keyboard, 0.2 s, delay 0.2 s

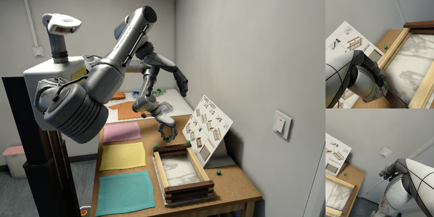R 3 256 751, 0 100 0, 100 0 4, 104, tips 9 -10 133, 25 112 135, 7 113 135, -11 113 131. L 10 627 1059, 0 100 1, -97 -1 24, 14, tips 16 -36 134, 25 -65 136, 7 -68 135, -11 -62 132. Base. Camera 771, -1 39 92, 100 2 0

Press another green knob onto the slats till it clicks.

R> s1 L> d1 f2 s40 x14 thumb 0 2 0 index 0 -2 1 middle 0 -1 0
